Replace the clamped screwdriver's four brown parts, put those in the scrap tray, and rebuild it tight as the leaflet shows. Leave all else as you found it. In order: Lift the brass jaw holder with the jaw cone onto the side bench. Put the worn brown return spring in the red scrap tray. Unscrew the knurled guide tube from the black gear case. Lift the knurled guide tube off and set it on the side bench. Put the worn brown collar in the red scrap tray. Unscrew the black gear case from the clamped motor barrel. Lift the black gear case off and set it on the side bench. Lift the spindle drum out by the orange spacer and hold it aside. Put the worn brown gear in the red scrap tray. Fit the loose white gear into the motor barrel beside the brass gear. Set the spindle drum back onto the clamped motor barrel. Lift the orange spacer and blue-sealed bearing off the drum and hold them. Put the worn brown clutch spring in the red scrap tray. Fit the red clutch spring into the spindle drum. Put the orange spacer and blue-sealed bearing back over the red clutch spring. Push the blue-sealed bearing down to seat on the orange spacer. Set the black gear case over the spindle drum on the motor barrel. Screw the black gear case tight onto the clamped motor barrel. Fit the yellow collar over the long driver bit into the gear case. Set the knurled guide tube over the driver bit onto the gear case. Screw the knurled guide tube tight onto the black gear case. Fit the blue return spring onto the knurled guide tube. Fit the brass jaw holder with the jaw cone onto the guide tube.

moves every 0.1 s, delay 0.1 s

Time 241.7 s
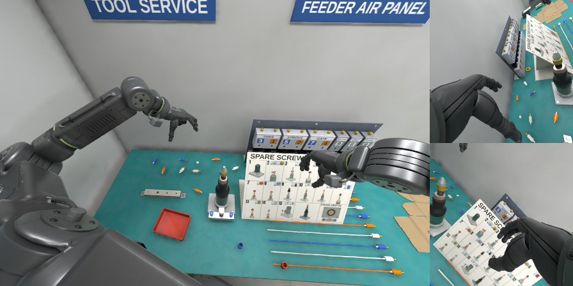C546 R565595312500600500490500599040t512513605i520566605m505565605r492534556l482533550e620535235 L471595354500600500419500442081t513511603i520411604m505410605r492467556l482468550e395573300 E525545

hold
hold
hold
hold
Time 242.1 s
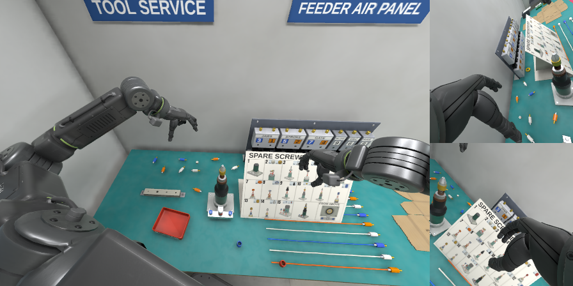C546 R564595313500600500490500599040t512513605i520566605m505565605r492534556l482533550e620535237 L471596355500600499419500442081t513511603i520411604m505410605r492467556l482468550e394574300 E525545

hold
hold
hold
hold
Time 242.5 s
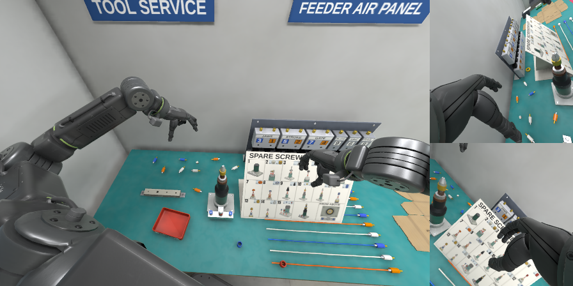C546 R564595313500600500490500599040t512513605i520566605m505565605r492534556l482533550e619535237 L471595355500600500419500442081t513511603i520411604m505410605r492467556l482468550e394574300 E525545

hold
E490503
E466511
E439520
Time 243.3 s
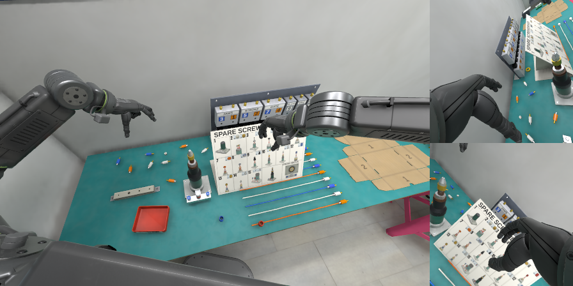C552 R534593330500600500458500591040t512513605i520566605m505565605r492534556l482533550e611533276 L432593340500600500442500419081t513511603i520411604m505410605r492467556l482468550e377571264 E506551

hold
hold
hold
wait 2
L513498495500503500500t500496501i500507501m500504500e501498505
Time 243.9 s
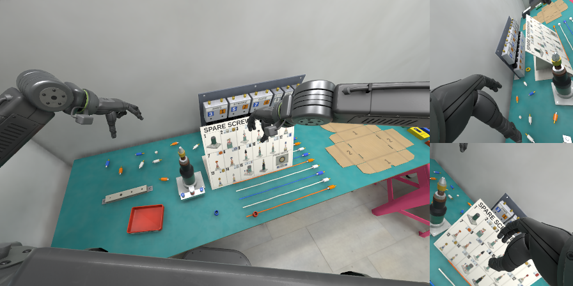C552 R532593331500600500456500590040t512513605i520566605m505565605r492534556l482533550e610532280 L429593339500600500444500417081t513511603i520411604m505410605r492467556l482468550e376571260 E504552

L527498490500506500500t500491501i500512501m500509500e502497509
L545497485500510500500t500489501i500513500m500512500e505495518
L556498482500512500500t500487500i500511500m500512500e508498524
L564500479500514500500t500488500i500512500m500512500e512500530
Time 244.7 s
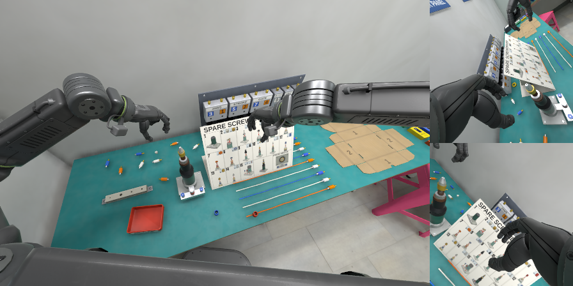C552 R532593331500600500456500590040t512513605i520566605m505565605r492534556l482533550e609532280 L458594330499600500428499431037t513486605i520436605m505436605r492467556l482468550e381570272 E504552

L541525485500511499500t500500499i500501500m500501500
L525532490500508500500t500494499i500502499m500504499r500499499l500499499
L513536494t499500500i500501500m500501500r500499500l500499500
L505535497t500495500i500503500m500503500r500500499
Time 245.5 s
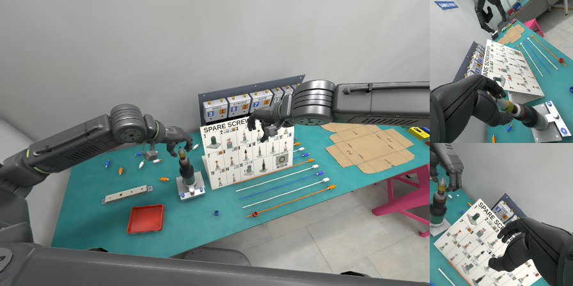C552 R532593331500600500456500590040t512513605i520566605m505565605r492534556l482533550e609532280 L471611326500600499419499441031t513482605i520439605m505439605r492466556l482467550e386578278 E504552

Lr500500499
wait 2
Lt500493499i500504500m500505500
hold
Lt500494500i500505500m500505500
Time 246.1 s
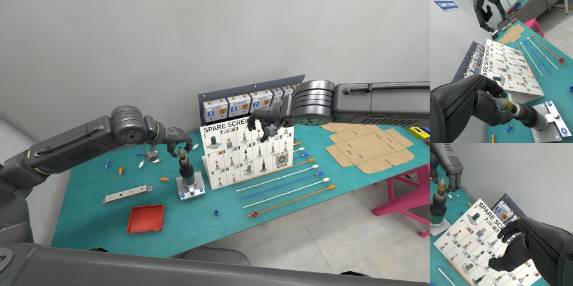C552 R532593331500600500456500590040t512513605i520566605m505565605r492534556l482533550e609532280 L471611326500600499419499441025t513479605i520441605m505441605r492466555l482467550e386578278 E504552

Lt500496500i500504500m500505500
Lt500502500i500504500m500505500
Li500505500m500505500
Li500505500m500501500
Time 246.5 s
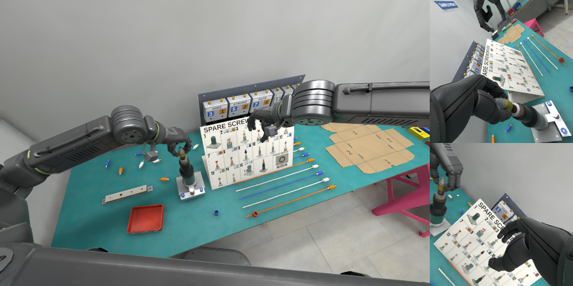C552 R532593331500600500456500590040t512513605i520566605m505565605r492534556l482533550e609532280 L471611326500600500419499441018t513478604i520447605m505447606r492466555l482467550e386578278 E504552

Lt500495499i500502499m500502499
L500500498t501484496i499505498m500506497r500500498l500500498
Lt502480494i498508497m500509496
L500499498r500500497l501500498
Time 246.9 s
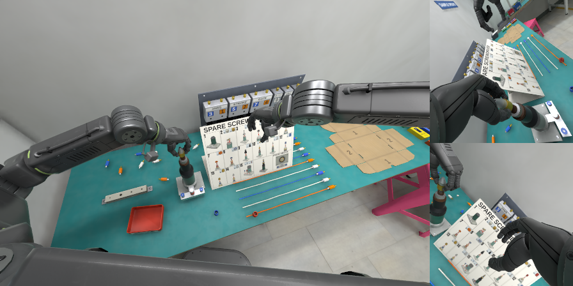C552 R532593331500600500456500590040t512513605i520566605m505565605r492534556l482533550e610532280 L471612326500600500419499441014t513475604i520448605m505448605r492466554l482467549e386578278 E504552

L501497499i499509497m499509496l501500498
L501495499r500500498
L501494499r500500498l500500498
L500492499t502480493i498510497m500510496r500500498l500500498
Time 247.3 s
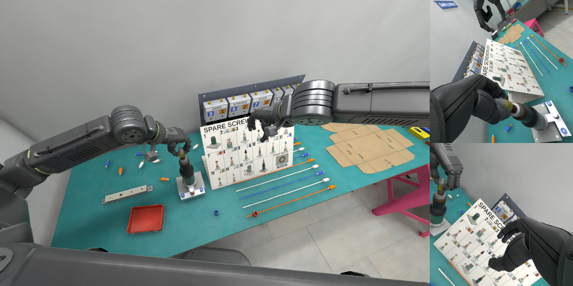C552 R532593331500600500456500590040t512513605i520566605m505565605r492534556l482533550e610532279 L471611326499600499419499441013t513475604i521449605m504449605r492466551l482467547e387578278 E504552

L500491499t502478492i497511496m500511495r500500498
L501491499t502476490i497512495m500512494r500500498l500499498
L501491499i498513495r500499498
Ll500499498
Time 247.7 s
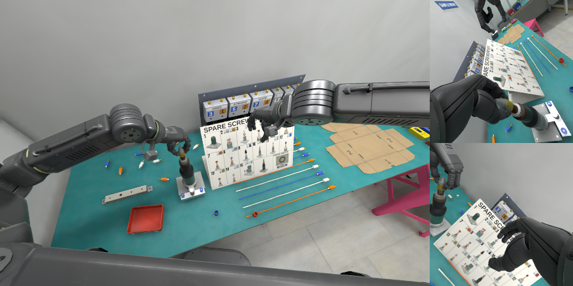C553 R532593331500600500456500590040t512513605i520566605m505565605r492534556l482533550e610532279 L471610325500600499419499441013t513474604i520448605m505449605r492466549l482466544e387577278 E504552

Lr500499499
hold
L500501499500500500500
L500501499r500499499
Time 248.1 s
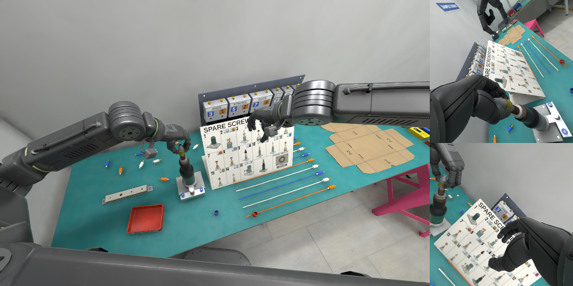C552 R531593331500600500456500590040t512513605i520566605m505565605r492534556l482533550e609532280 L471609326500600500419500441012t512473604i521449605m505449605r492465548l482465543e386577279 E504552

hold
L500493498t502480492i497511495m500511494
L500481498t502482494i497510496m500510495r499499500
L497475501t502484495i497509497m500509496
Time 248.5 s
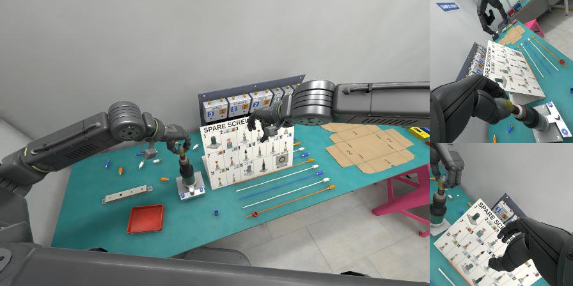C552 R532593331500600500456500590040t512513605i520566605m505565605r492534556l482533550e610532280 L471607326500600500419500441013t512474604i520449605m505449605r492464547l482465543e386576279 E504552

L493478505500501500500t502484495m500508496
L485494512500502500500t502485495i498508498
L476515519500503500500m500507497
L469535524500504500500t501486495i499508497
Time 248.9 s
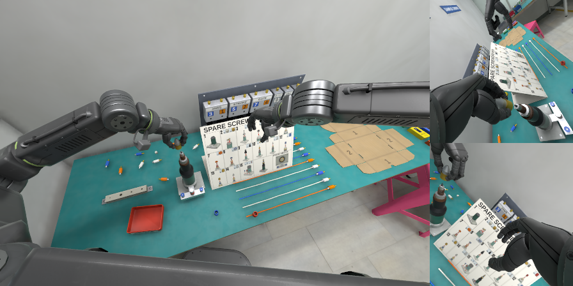C552 R531593331500600500456500590040t512513605i520566605m505565605r492534556l482533550e609532280 L467604329500600500419500442013t513475604i520448605m505449605r491464547l482465543e385574278 E504552

L466549526500504500500t501486496
L465557526501504500500
L466561525501505500500i498507498
L468563524501505500500
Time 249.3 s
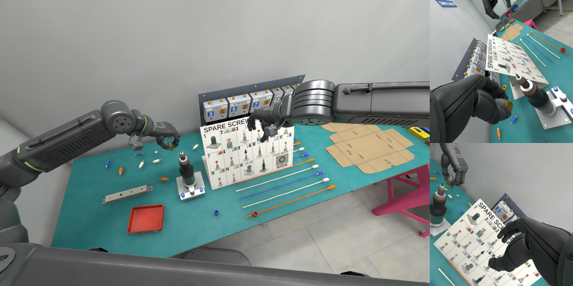C552 R532593331500600500456500590040t512513605i520566605m505565605r492534556l482533550e610532280 L457620337500600499416500446014t512475604i520449605m505449605r491464547l482465543e384577274 E504552

L471565522501505501500
L474567520501504501500t501486496
L476568518501504501500
L479570516501504500500
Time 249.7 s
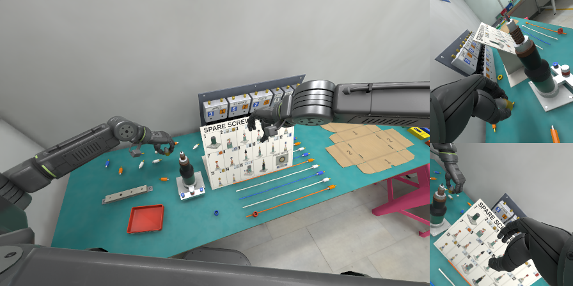C552 R532593331500600500456500590040t512513605i520566605m505565605r492534556l482533550e610532279 L448641344500600499413500451014t512475604i520448605m505449605r491464547l482465543e387584274 E504552

L483571513501505500500e523528509
L488568508
L494561505501503501500
L498549501501502501500
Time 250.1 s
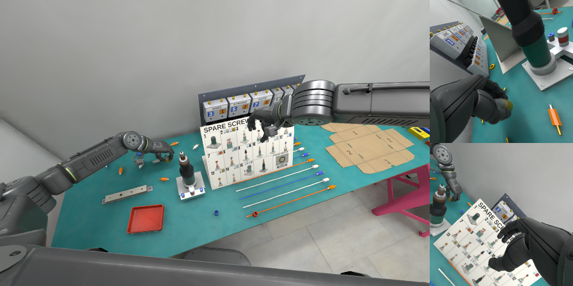C552 R532593331500600500456500590040t512513605i520566605m505565605r492534556l482533550e610532279 L443662348501600500411500454014t512475604i520448605m505449605r491464547l482465543e394592276 E504552

L500535500
L501522498
L501511499
Lt501489497i499506498m500506498
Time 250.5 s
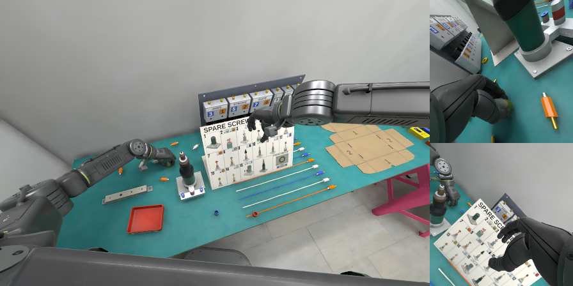C552 R532593331500600500456500590040t512513605i520566605m505565605r492534556l482533550e609532279 L443672348500600500410500455014t512475604i520448605m505449605r491464547l482465543e398597277 E504552

Lt501491497i499505498m500505498
hold
hold
Li499504499
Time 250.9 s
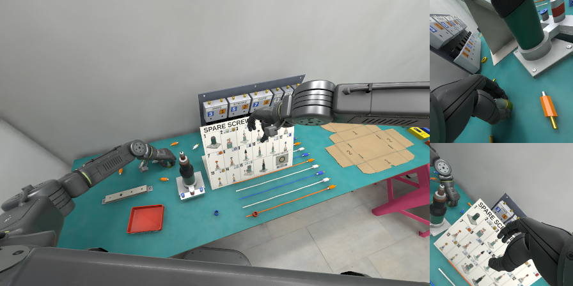C552 R532593331500600500456500590040t512513605i520566605m505565605r492534556l482533550e609532280 L443672348500600500410500455014t512475604i520448605m505449605r491464547l482465543e398597277 E504552

L500499499t500495499i500502499m500502499
Lt500500501i500501500m500500501
L500498499t500501500i500499500m500499500
Lt500501500i500498500m500498500
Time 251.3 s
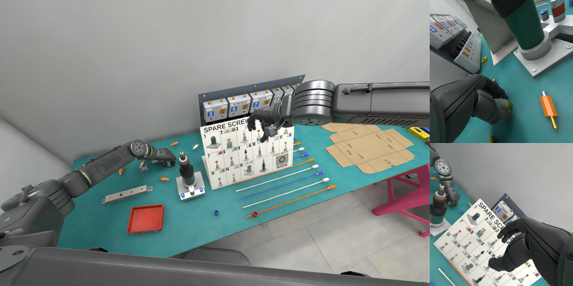C552 R532593331500600500456500590040t512513605i520566605m505565605r492534556l482533550e609532280 L443672348500600500410500455016t512477605i520448605m505448606r491464547l482465543e398597277 E504552

Lt500502500i500498500m500498500
L500498499t500503500i500497500m500497500
L500491499t500505500i499493500m500491500r500502502l500500501
L500480499i500494500m500493500r500502503l500501505
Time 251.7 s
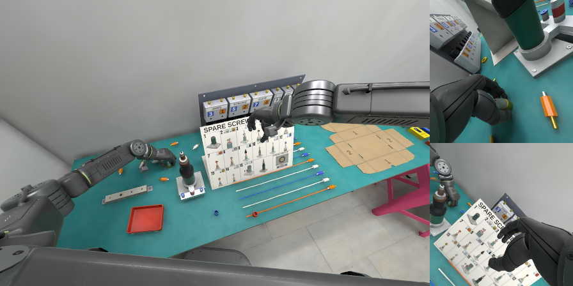C552 R532593331500600500456500590040t512513605i520566605m505565605r492534556l482533550e610532279 L443671348500600500410500455024t512480605i520443605m505443606r491465548l482465543e398597277 E504552

L501464499i500496500r500501506
L502449498500499500500l500501502
L506438495500497500500r500500503l500500501
L511432490499496500500r500500502l501500501
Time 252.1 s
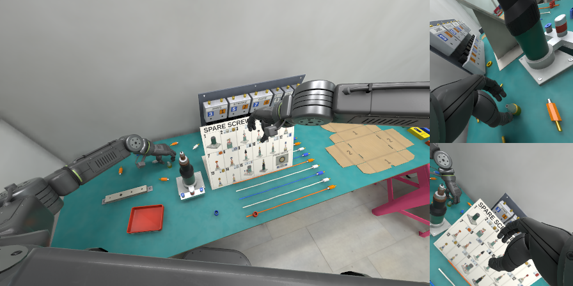C552 R532593331500600500456500590040t512513605i520566605m505565605r492534556l482533550e610532279 L443658348500600500411500455031t512482605i520439605m505439606r491466553l481467547e392591276 E504552

L516430486500495500500
L521431481499495500500r500500501l501500501e481470496
L525432478500495499500l500500501
L529434475499495499500
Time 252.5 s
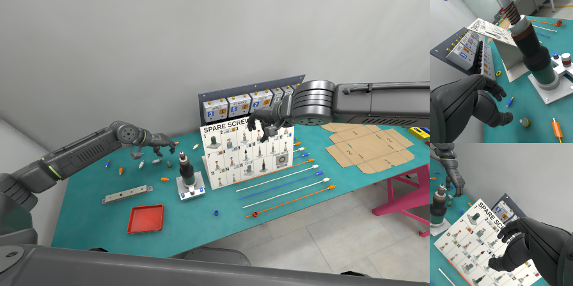C552 R532593331500600500456500590040t512513605i520566605m505565605r492534556l482533550e610532280 L448639344499600501413500450031t512482605i520439605m505439606r491466555l482467549e387584274 E504552

L531437473499495499500r500500501
L534439471499495500500
L536442469500495500500
L538446468500495500500
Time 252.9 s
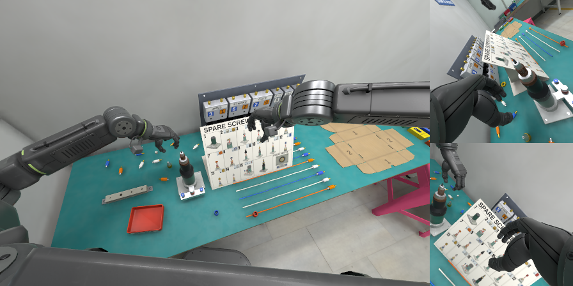C552 R532593331500600500456500590040t512513605i520566605m505565605r492534556l482533550e610532280 L459617335499600500416500445031t512482605i520439605m505439606r491466556l482467549e384576274 E504552

L536457470500495499500
L531472474
L523492480
L514513488499499500500
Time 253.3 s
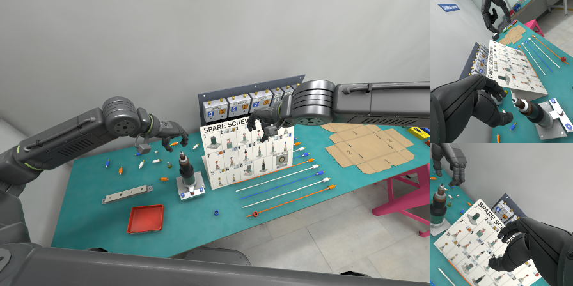C552 R531593331500600500456500590040t512513605i520566605m505565605r492534556l482533550e609532280 L468607328500600501419500442031t512482605i520439605m505439606r491466556l482467549e385575277 E504552

L507526493
L502529497
L500524498
hold
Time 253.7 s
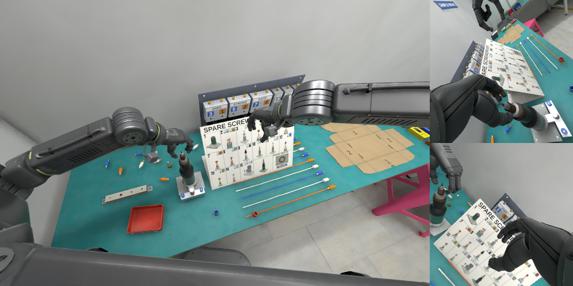C552 R532593331500600500456500590040t512513605i520566605m505565605r492534556l482533550e609532280 L471615326500600500419500441031t512482605i520439605m505439606r491466556l482467549e386579277 E504552

hold
L500502499
hold
hold
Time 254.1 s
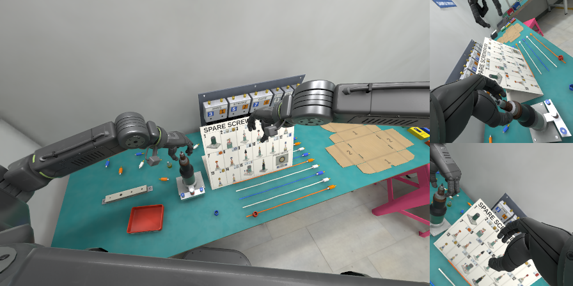C552 R532593331500600500456500590040t512513605i520566605m505565605r492534556l482533550e609532280 L471616326500600500419500441031t512482605i520439605m505439606r491466556l482467549e386580277 E504552

hold
L500500499t500495500i500504500m500506500l501501501
L501501499
Lt500495500i500505500m500506499
Lt500495500i500505500m500506499
Lt500496500i500505500m500505500
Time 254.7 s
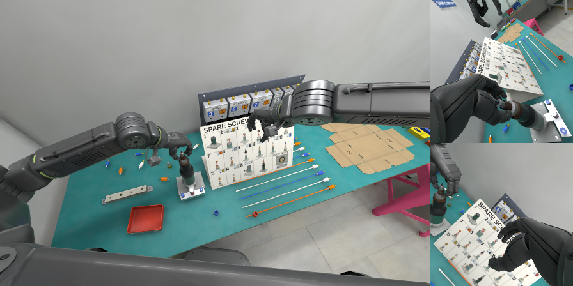C552 R532593331500600500456500590040t512513605i520566605m505565605r492534556l482533550e609532280 L471617326500600500419500441020t512477605i520444605m505446605r491466556l482467550e387580277 E504552

Lt500496500i500505500m500505500
Lt500495500i500505500m500505500
Lt500500499i500505500m500501500
Lm500499500
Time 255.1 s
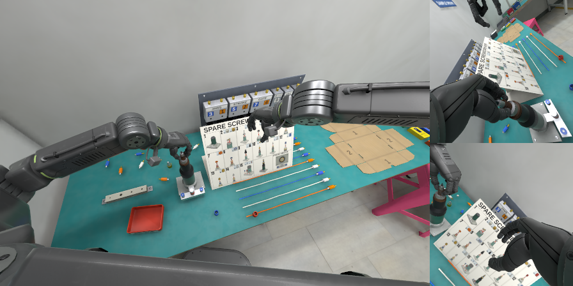C552 R532593331500600500456500590040t512513605i520566605m505565605r492534556l482533550e609532280 L471617326500600500419500441012t512474605i520449605m505450606r491466556l482468550e387580277 E504552

Lt501493498i499501499m500503498r500500499
Lt501487497i499502499m500505498r500500497l500500498
L500498499t501490498i499501499m500504499
L500491499t501491498i499504499m500504499l501500498
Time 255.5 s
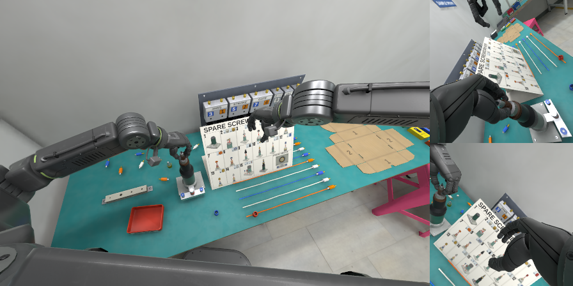C552 R532593331500600500456500590040t512513605i520566605m505565605r492534556l482533550e609532280 L471617326500600500419500441010t513473604i520450605m505451605r491466554l482467549e387580277 E504552

L500482499m500505498r500500498l501500498
L500470499r500500498
L500461499r500500498l500500498
L498459499501501500500
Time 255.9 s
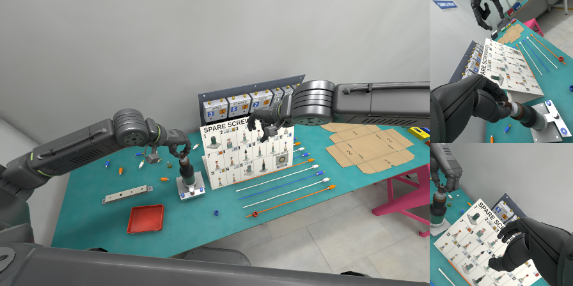C552 R532593331500600500456500590040t512513605i520566605m505565605r492534556l482533550e609532280 L471613326500600500419500441010t513473604i520450606m506451606r491466552l483467547e387578278 E504552

L494463501500504500500r500500498l500500498
L480475506500511500500
L465488511500519500500
L449501515500526500500m499505498r500499498l500499499
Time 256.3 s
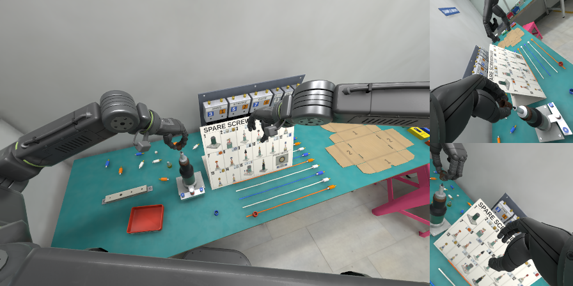C552 R531593331500600500456500590040t512513605i520566605m505565605r492534556l482533550e609532280 L469601326500600500417500444010t513473604i520450606m506451606r492466550l482467545e385574279 E504552

L439511517500531499500t500490497i499505498
L434518515500534499500t500489497m499506497
L433524511501536499500t501487496i499506498r500499499l500499499
L435530502501537500500m500506497e494495490
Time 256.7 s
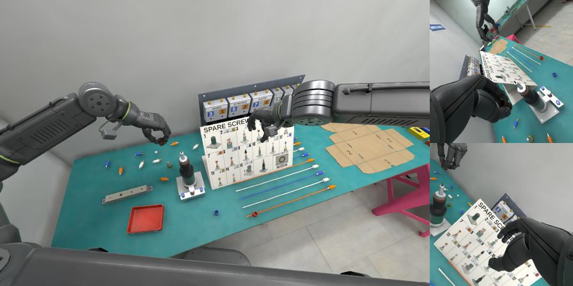C552 R532593331500600500456500590040t512513605i520566605m505565605r492534556l482533550e610532280 L449604332500600499403500476009t512473604i520450605m505451605r492465548l482466544e380570271 E504552

L438535493501537500500r500499499l500499499e494491492
L444540481501537500500e493486492
L452543470501536500500e493489490
L462545459500536501500e494490491
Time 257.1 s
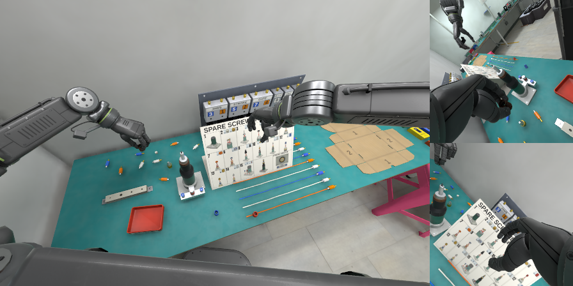C552 R532593331500600500456500590040t512513605i520566605m505565605r492534556l482533550e610532279 L430615330501600500401501515009t512472604i520450605m505451605r492464547l482465543e378566268 E504552

L472546451500536501500
L481546446500537501500
L489545442500537500500
L495545441500537500500
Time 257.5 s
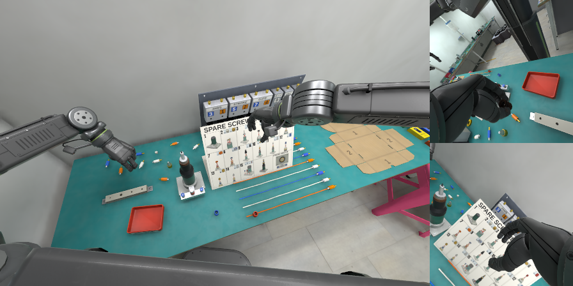C552 R532593331500600500456500590040t512513605i520566605m505565605r492534556l482533550e610532280 L421630315500600500414500552009t512472604i520450605m505451605r492464547l482465543e376565264 E504552

L499545441500536500500
L503548442499536501500
L505550446499536501500
L506553454500535500500e508520509
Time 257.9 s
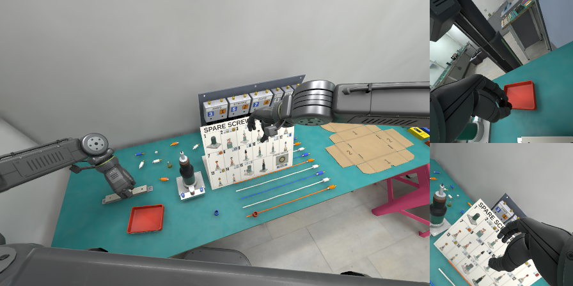C552 R532593331500600500456500590040t512513605i520566605m505565605r492534556l482533550e610532280 L421645297500600500441500581009t512472604i520450605m505451605r492464547l482465543e376569262 E504552

L505554465500532500500e511520516
L503551478500523500500t500488497e513518520
L501546488
L500536495
